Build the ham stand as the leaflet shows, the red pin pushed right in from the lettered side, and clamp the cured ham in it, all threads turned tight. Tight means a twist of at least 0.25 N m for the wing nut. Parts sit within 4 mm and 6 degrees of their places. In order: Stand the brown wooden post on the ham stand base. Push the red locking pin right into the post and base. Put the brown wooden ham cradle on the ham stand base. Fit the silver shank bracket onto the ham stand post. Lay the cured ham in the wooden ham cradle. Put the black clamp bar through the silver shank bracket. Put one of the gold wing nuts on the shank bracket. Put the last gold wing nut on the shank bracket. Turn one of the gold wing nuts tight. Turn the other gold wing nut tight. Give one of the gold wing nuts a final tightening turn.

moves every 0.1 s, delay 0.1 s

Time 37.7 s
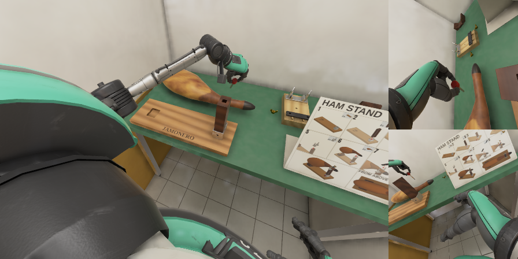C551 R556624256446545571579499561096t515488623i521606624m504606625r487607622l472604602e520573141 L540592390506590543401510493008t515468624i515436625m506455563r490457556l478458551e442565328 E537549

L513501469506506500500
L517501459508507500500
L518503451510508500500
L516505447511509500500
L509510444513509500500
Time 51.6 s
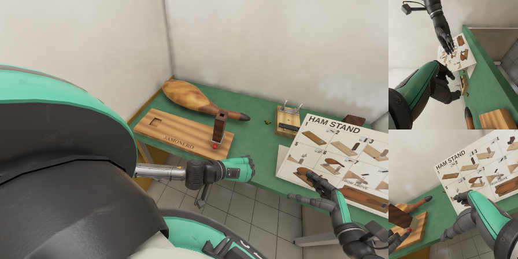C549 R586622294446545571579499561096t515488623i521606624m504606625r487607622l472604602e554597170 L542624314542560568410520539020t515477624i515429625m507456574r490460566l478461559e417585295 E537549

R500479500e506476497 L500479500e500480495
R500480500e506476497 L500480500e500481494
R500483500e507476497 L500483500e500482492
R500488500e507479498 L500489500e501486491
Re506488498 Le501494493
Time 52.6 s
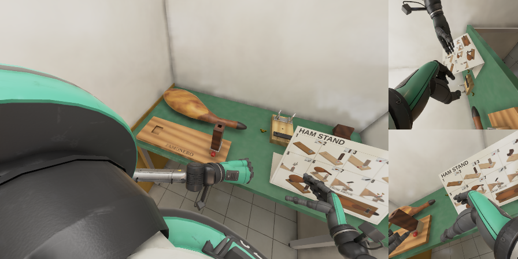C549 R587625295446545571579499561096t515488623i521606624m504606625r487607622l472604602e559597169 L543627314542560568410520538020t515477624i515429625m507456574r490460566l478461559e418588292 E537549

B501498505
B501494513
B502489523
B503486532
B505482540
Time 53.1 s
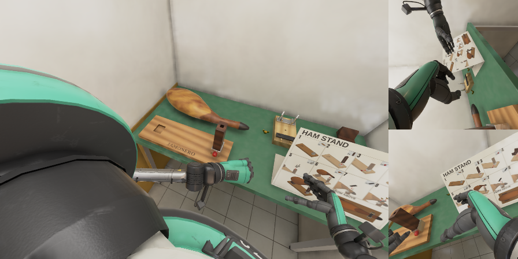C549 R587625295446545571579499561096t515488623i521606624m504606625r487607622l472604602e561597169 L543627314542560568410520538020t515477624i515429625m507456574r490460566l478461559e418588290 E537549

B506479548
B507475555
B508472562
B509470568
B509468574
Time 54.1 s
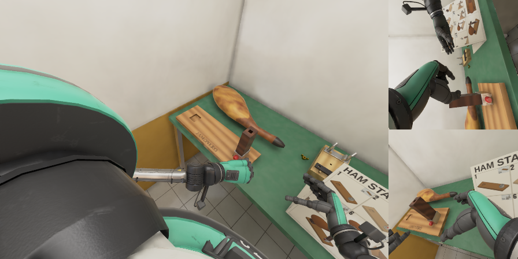C549 R587625295446545571579499561096t515488623i521606624m504606625r487607622l472604602e563597171 L543627315542560568410520539020t515477624i515429625m507456574r490460566l478461559e418588289 E537549

B511461587
B512462586
B512463583
B511465580
B510467576
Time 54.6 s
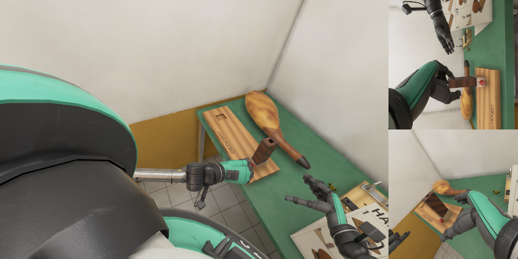C549 R587625295446545571579499561096t515488623i521606624m504606625r487607622l472604602e563597171 L543627315542560568410520539020t515477624i515429625m507456574r490460566l478461559e417588290 E537549

B509469572
B508471566
B507473559
B506476552
B505480545
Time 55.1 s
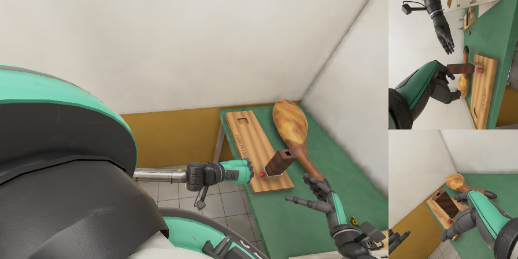C549 R587625295446545571579499561096t515488623i521606624m504606625r487607622l472604602e561597170 L543627315542560568410520539020t515477624i515429625m507456574r490460566l478461559e418588290 E537549

B504484537
B503488528
B502492519
B501496510
hold
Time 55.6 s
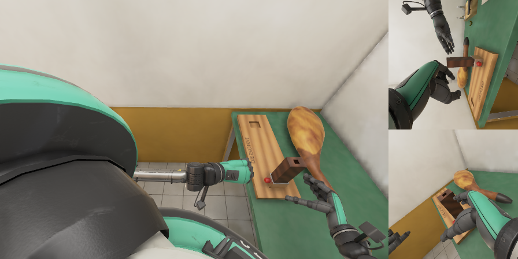C549 R587625295446545571579499561096t515488623i521606624m504606625r487607622l472604602e559597169 L543627315542560568410519539020t515477624i515429625m507456574r490460566l478461559e417588292 E537549

hold
hold
hold
hold
E492500
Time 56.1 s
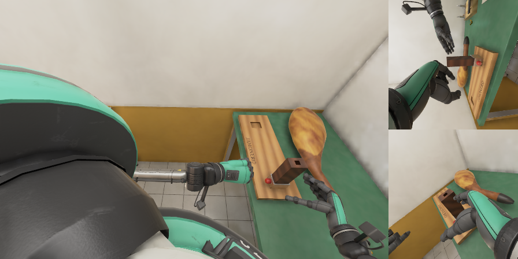C549 R587625295446545571579499561096t515488623i521606624m504606625r487607622l472604602e559597169 L543627314542560568410520539020t515477624i515429625m507456574r490460566l478461559e418588292 E537549

E471500
E440499
E407499
E377498
E356498
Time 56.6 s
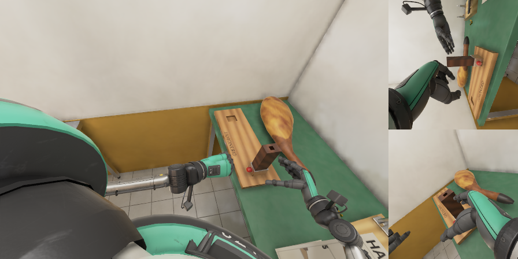C549 R562625320426545550556499583096t515488623i521606624m504606625r487607622l472604602e575597191 L514627324518560578402520508020t515477624i515429625m507456574r490460566l478461559e402588263 E519549

E345498
E345498
E357498
E379498
E410498
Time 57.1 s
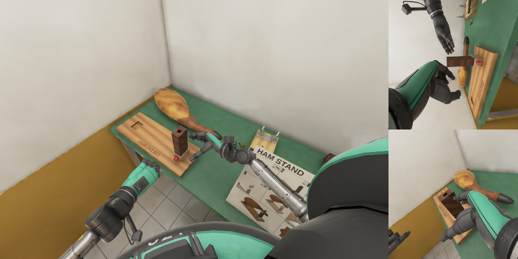C548 R482625339412545485482499598096t515488623i521606624m504606625r487607622l472604602e581598256 L444627308459560569424520438020t515477624i515429625m507456574r490460566l478461559e407589187 E475548

E445499
hold
hold
hold
hold
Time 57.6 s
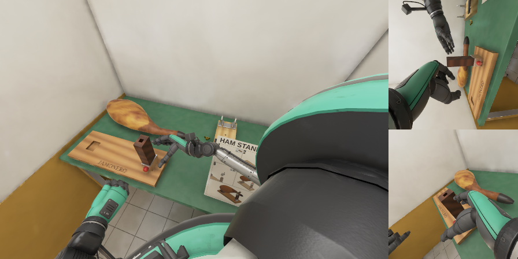C548 R462625333416545468464499593096t515488623i521606624m504606625r487607622l472604602e575598271 L431627296447560560437520424020t515477624i515429625m507456574r490460566l478461559e417589170 E464548

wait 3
Rr500499500
Ri501500500m501500500r500480501l501492504
Ri502500500m502500500r501448487l503463506
Ri502500500r502437457l507439486
Rr502458447l506445457
Rr502486460l505474453
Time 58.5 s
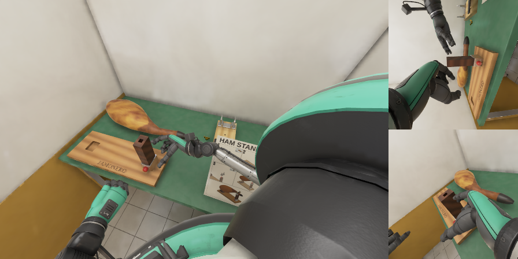C548 R462625333416545468464499593096t515488623i523606624m506606625r489541584l479543589e575598271 L431627296447560560437520424020t515477624i515429625m507456574r490460566l478461559e417589170 E464548

Rr501499487
Rr500500498l500501493
R501499500r500500498l500500498
R506495502498501499500r500500498l500500498
R513488505496502498500r500500498l500500498
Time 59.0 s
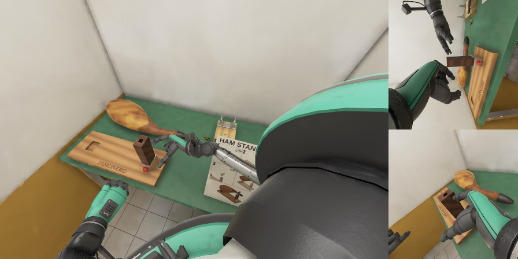C548 R463625334416545468464500593096t515488623i523606624m506606625r490540568l479539560e575597271 L431627296447560560437520424020t515477624i515429625m507456574r490460566l478460559e417589170 E464548

R524479510492504496500r500500498
R533472513490506495500
R539468516488507494500r500500499
R541466518487507494500
R542467520486508494500
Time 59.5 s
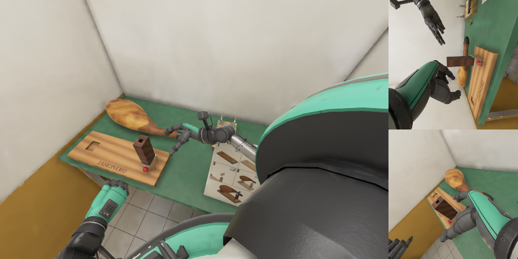C548 R479611340417547469475519595096t515488623i523606624m506606625r490540566l479539559e583593270 L431627296447560560437520424020t515477624i515429625m507456574r490460566l478461559e416589170 E464548

R542468521485508494500
R543470523485508493500
R544471525485508493500
R544475527485509493500
R544478529485509493500
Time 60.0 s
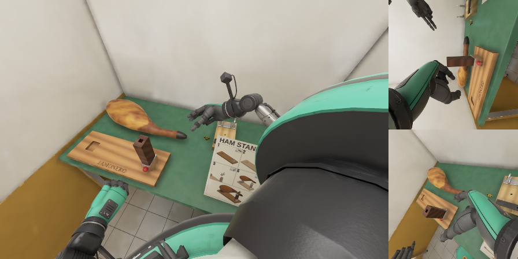C548 R501596352418548469494545589096t515488623i523606624m506606625r490540566l479539559e591585277 L431627296447560560437520424020t515477624i515429625m507456574r490460566l478461559e416589170 E464548

R543483532485509492500
R541487533485510492500
R539491533485510491500
R537495531486510489500
R534498529488510488500
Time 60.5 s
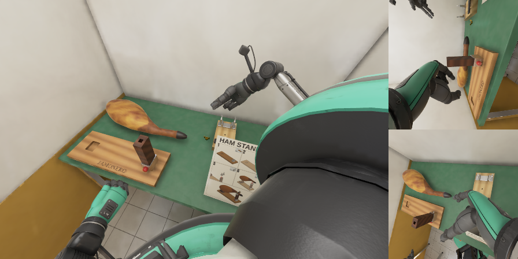C548 R522590368421553471517566573096t515488623i523606624m506606625r490540566l479539559e595575292 L431627296447560560437520424020t515477624i515429625m507456574r490460566l478461559e416589170 E464548

R531501527489510487500
R529504525489510486500
R527506524490510485500
R525508522491509485500e502466524
R523510521491509485500
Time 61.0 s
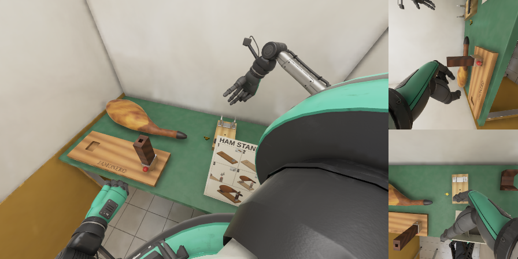C548 R537593382430566473546571554096t515488623i523606624m506606625r490540566l479539559e597560305 L431627296447560560437520424020t515477624i515429625m507456574r490460566l478461559e416589170 E464548

R522511520492509484500
R523512518493509484500
R526514516494510484500
R527516514494511484500
R528518512495510483500
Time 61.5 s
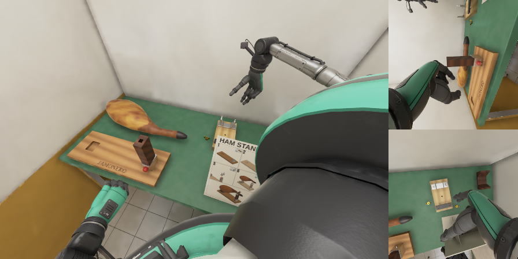C548 R552601391445580474572560534096t515488623i523606624m506606625r490540566l479539559e593549315 L431627296447560560437520424020t515477624i515429625m507456574r490460566l478461559e417589170 E464548

R529520509496510483500
R532522506497511483500
R534525503498512484500
R536527500500512484500
R539528497501512484500
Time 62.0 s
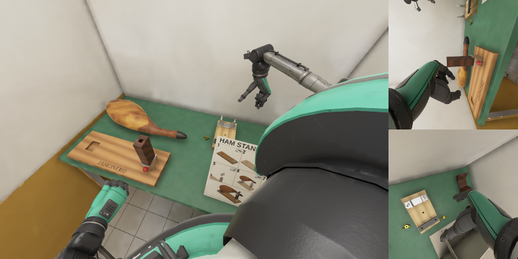C548 R570612394465592480591538515096t515488623i523606624m506606625r490540566l479539559e587554318 L431627296447560560437520424020t515477624i515429625m507456574r490460566l478461559e417589170 E464548

R543528493502512484500
R545528490504513485500
R547527486506513486500
R547526482507513488500
R547525479508512490500
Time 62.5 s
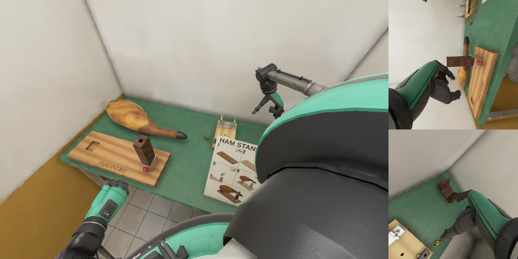C548 R594627389486599492599514494096t515488623i523606624m506606625r490540566l479539559e593553313 L431627296447560560437520424020t515477624i515429625m507456574r490460566l478460559e417589170 E464548

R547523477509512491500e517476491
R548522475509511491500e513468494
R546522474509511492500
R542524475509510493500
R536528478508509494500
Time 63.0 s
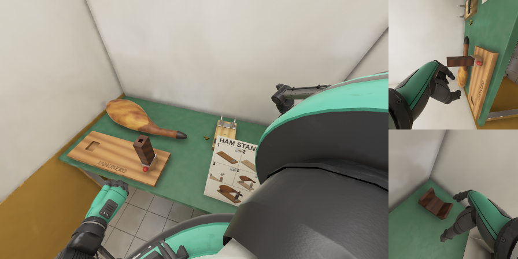C548 R618640378500599510597502476096t515488623i523606624m506606625r490540566l479539559e598541311 L431627296447560560437520424020t515477624i515429625m507456574r490460566l478461559e416589170 E464548

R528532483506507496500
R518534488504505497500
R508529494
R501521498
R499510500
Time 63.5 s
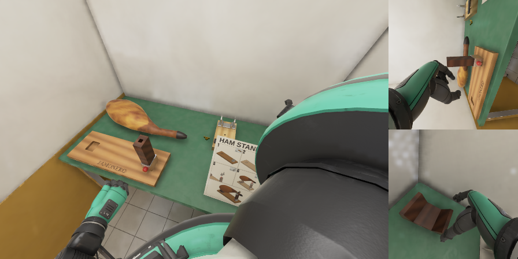C548 R626655373505599516595500469096t515488623i523606624m506606625r490540566l479539559e598554307 L431627296447560560437519424020t515477624i515429625m507456574r490460566l478461559e416589170 E464548

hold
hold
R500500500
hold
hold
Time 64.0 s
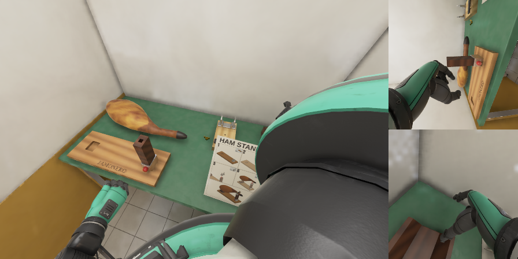C548 R626656373505599516595500469096t515488623i523606624m506606625r490540566l479539559e597555307 L431627296447560560437520424020t515477624i515429625m507456574r490460566l478461559e416589170 E464548

R492498500
R483496501
R474495501500499500500
R468495501
R466497500
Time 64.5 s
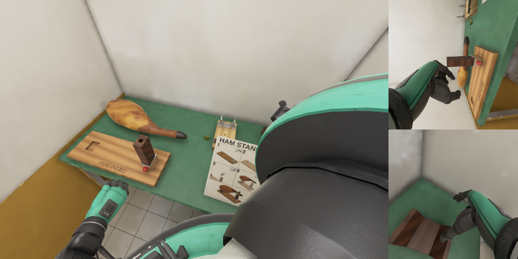C548 R617654373505598516595500470096t515488623i523606624m506606625r490540566l479539559e598554307 L431627296447560560437520424020t515477624i515429625m507456574r490460566l478461559e416589170 E464548

R467500501
R472507500
R478512501
R488516500500499500500
R496518500
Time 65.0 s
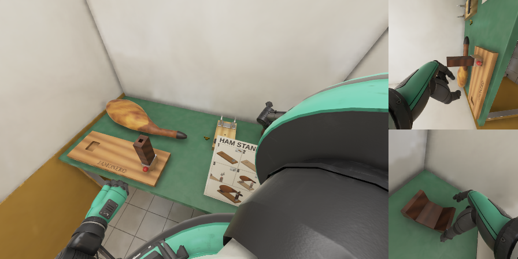C548 R604658373505599516595500470096t515488623i523606624m506606625r490540566l479539559e595561307 L431627296447560560437520424020t515477624i515429625m507456574r490460566l478461559e417589170 E464548

R499518499
R500518500
R500516500
R500514499
R499508499
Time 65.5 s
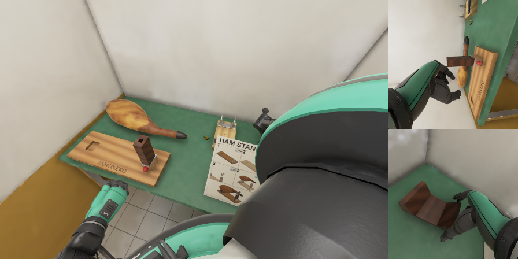C548 R604667373505599516596500471096t515488623i523606624m506606625r490540566l479539559e590569306 L431627296447560560437520424020t515477624i515429625m507456574r490460566l478461559e416589170 E464548

R500503500
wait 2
Rt500503501i500494501m500497500
Rt500505501i500492501m500495500
Ri501493501
Rt500504501i501495500m500495500
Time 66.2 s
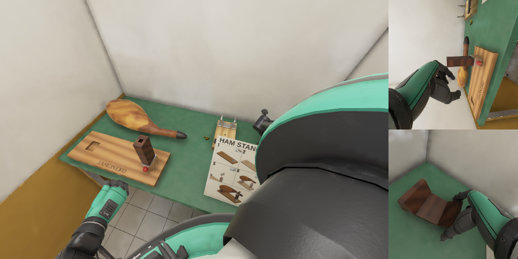C548 R604668373505598517596500471094t515492624i523599625m506603625r490540566l479539559e589569306 L431627296447560560437520424020t515477624i515429625m507456574r490460566l478461559e416589170 E464548

Rt500506500i500495500m500495500
Rm500495500
Rt500504500i500499500m500495500
Rt500504500i500501500m500495500
Rt500505500m500495500
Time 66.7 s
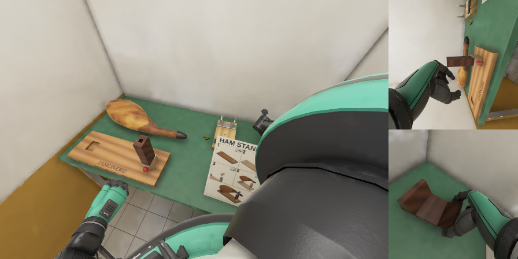C548 R604668373505598517596500471081t515498624i524594625m506595625r490540566l479539559e589569306 L431627296447560560437520424020t515477624i515429625m507456574r490460566l478460559e416589170 E464548

Rm501495500
Rt500501500i500499500m501499500
Rt500515501i500492501m500492500r500500498l500500499
Rt501531499i499484501m500485499r500500497l501500497
Rt502543494i499479500m499479497
Rt502541494r500500497l501501497
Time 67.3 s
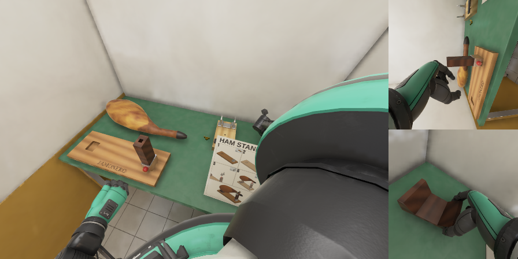C548 R604668373505598517596500471074t515503625i524593626m506593625r490540564l479539557e589569306 L431627296447560560437520424020t515477624i515429625m507456574r490460566l478461559e417589170 E464548

Rt503541493i499478499m499478496r500500497l501500497
Rl500500498
Rr500500497l500500498
hold
R500498500m500478497r500501497l500501498
R500491500
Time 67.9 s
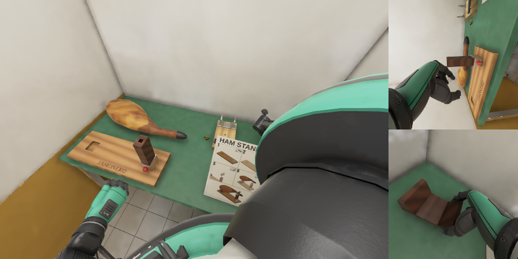C548 R604667373505598517596500471074t515504625i524592625m506592625r490540559l479540553e590569306 L431627296447560560437520424020t515477624i515429625m507456574r490460566l478461559e416589170 E464548

R500483500
R500474500t503541494r500501498l500501499
R498468501500499501500
R489464502500496501500
R477466502498492501500i498479500r499501499l500501499
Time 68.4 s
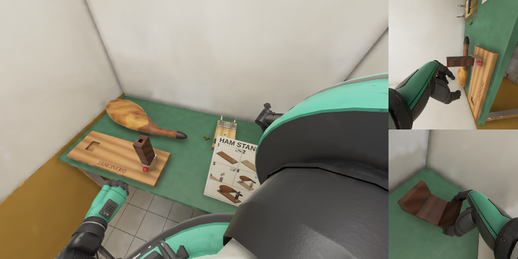C548 R602655373504599517596500473074t515504625i524592626m506592625r490541556l478541552e596557307 L431627296447560560437519424020t515477624i515429625m507456574r490460566l478461559e416589170 E464548

R463474503497488501500
R452482504496485502500
R447485502496483502500
R446484499497483502500
R447482496498484501500
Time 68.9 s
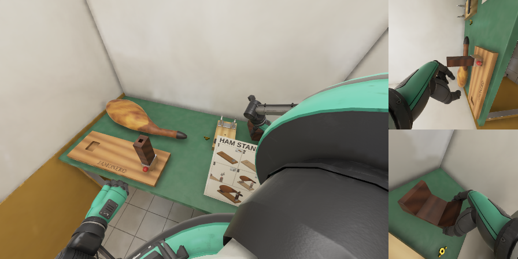C548 R579644374499599511600502499074t515504625i523592626m506592625r490542556l478542551e596553309 L431627296447560560437519424020t515477624i515429625m507456574r490460566l478461559e417589170 E464548

R447481494498485501500
R447480494498484502500
R448479494499484502500
R448478494499483501500
R448477495500482501500
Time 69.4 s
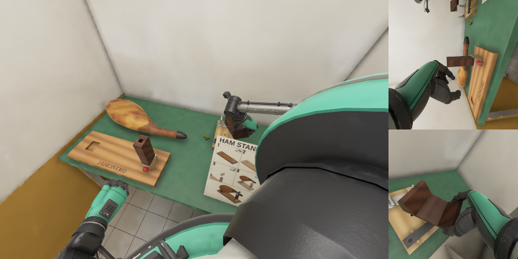C548 R552634370495600506596503527074t515504625i523592626m506592625r490542556l478542551e593558311 L431627296447560560437519424020t515477624i515429625m507456574r490460566l478461559e416589170 E464548

R449477495501481501500
R450477494501481501500
R450477493502480502500
R450478492503480502500e486509507
R450480490504480502500e484510507
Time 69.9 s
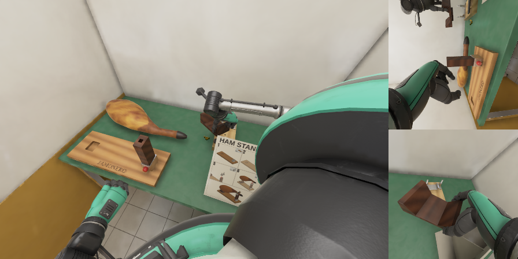C548 R526623367491599506581504558074t515504625i523592626m506592625r490542556l478542551e586564314 L431627296447560560437519424020t515477624i515429625m507456574r490460566l478461559e416589170 E464548

R451481488504481502500e483511507
R455483487505483502500t504541494m499478497r500501500e484510506
R461485488505486502500
R471489491504489502500
R481493494502492502500
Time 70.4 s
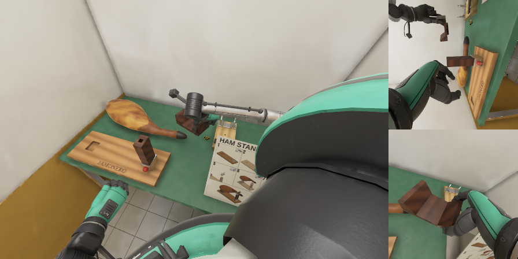C548 R504615361487599510562500579074t516504625i523592626m505592625r490543556l478542551e578569317 L431627296447560560437520424020t515477624i515429625m507456574r490460566l478461559e417589170 E464548

R491497496501496501500
hold
R500499500
hold
hold
B503502501
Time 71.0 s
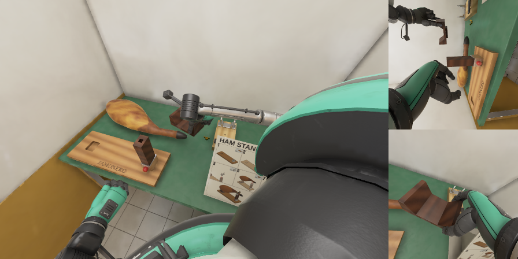C548 R502614361486598510559500581074t516504625i523592626m505592625r490543556l478542551e577570317 L431627296447560560437520424020t515477624i515429625m507456574r490460566l478461559e416589170 E464548

B508506501
B514510501
B519514501
B524518502
B529522502
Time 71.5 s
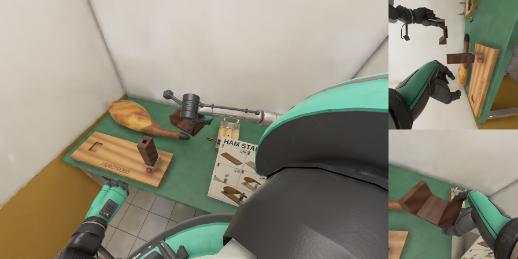C548 R502614361486598510559500581074t516504625i523592626m505592625r490543556l478542551e574570318 L430627296447560560437519424020t515477624i515429625m507456574r490460566l478461559e414589170 E464548

B534525502
Rt502541494 B538528502
B541531503
B544533503
B546535503
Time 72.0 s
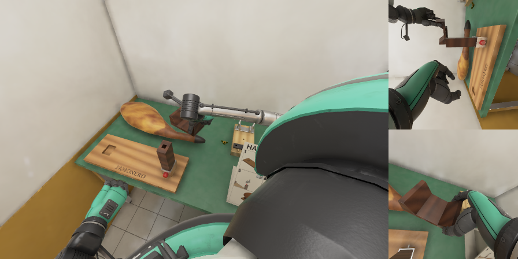C548 R502614361486598510559500581074t515504625i523592626m505592625r490543556l478542551e573570318 L430627296447560560437519424020t515477624i515429625m507456574r490460566l478461559e413589171 E464548

B547536504
B547536504
B547535503
B547535503
B545534503
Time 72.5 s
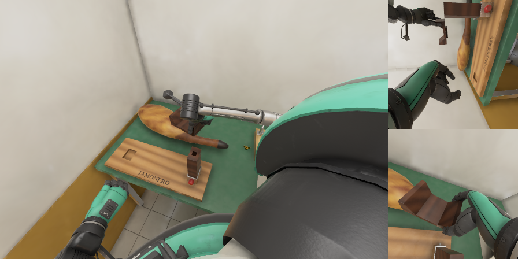C548 R502614361486598510559500581074t515504625i523592626m505592625r490543556l478542551e574570318 L431627296447560560437520424020t515477624i515429625m507456574r490460566l478461559e414589171 E464548

B543532503
B540529503
B536527503
B531524502
B527520502
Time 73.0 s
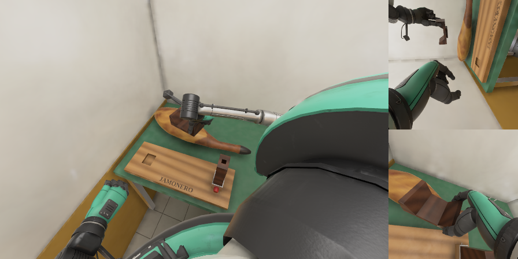C548 R502614360486599510559500581074t515504625i523592626m505592625r490543556l478542551e576570317 L431627296447560560437520424020t515477624i515429625m507456574r490460566l478461559e415589170 E464548

B522516502
B516512501
B510508500
hold
hold
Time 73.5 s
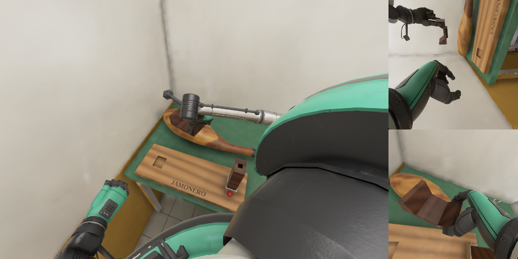C548 R502614361486599510559500581074t515504625i523592626m505592625r490543556l478542551e578570317 L431627296447560560437520424020t515477624i515429625m507456574r490460566l478461559e417589170 E464548

hold
R499500499500497501500t501541493i500479499
R494503500500494501500
R490506501500489501500
R488508501500485501500
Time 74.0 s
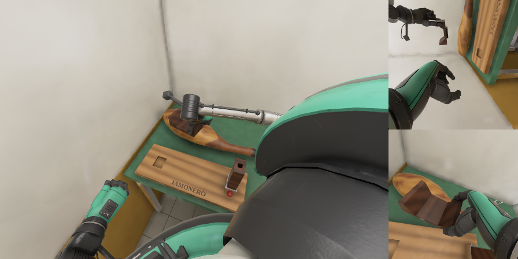C548 R500615361485598509554500584074t514504624i524592626m506592625r490543556l478542551e577569317 L431627296447560560437519424020t515477624i515429625m507456574r490460566l478461559e416589170 E464548

R487509500500482501500
R487509500501481501500t504541494i499480500
R486510501501480502500
R485510501500480502500
R485510500500480502500
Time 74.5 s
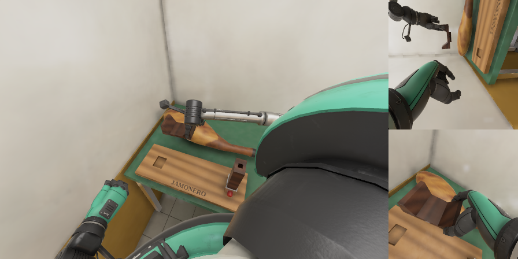C548 R493621361481598504524501597074t514504624i524592626m506592625r490543556l478542551e579568316 L431627296447560560437520424020t515477624i515429625m507456574r490460566l478461559e416589170 E464548

R485510500500481502500
R485510500500481502500
R485510501500480502500
R485510501500480502500
R485510501500481502500t505541494
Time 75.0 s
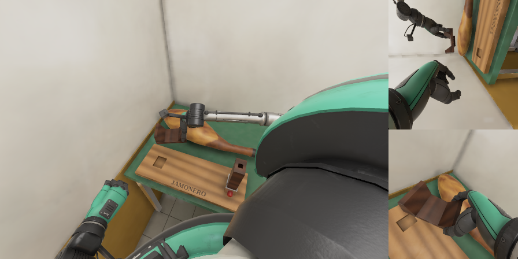C548 R485626361480598496489501599074t514504624i524592626m506592625r490543556l478542551e580567317 L431627296447560560437520424020t515477624i515429625m507456574r490460566l478461559e416589170 E464548

R484509500500481502500
R484509500500480502500
R484510501500480502500
R484510501500481502500
R484510500500481502500
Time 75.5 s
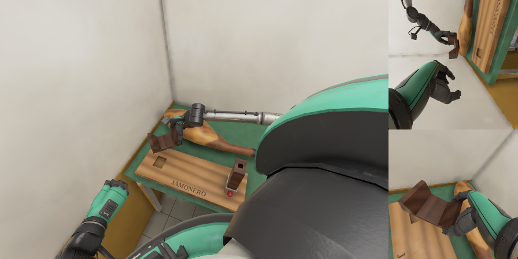C548 R477632361481597489455501589074t516504625i524592626m506592625r490543556l478542551e576569318 L431627296447560560437520424020t515477624i515429625m507456574r490460566l478461559e417589170 E464548

R484509500500480501500
R485510501500480501500
R484509501500481502500
R484510500499481502500
R484509500499480502500
